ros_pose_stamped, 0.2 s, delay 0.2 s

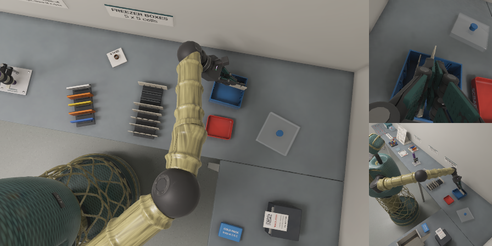R 951 17 908, 46 -57 -68, -78 -62 -1, 1. Camera 625 -121 1907, 8 10 -99, 82 -57 1
pose: {position: {x: 0.9514, y: 0.0175, z: 0.9083}, orientation: {x: 0.825, y: -0.399, z: 0.363, w: 0.172}}
gripper: {position: 0.0011}

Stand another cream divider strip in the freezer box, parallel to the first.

pose: {position: {x: 0.9496, y: 0.0199, z: 0.9015}, orientation: {x: 0.815, y: -0.394, z: 0.384, w: 0.183}}
gripper: {position: 0.0000}
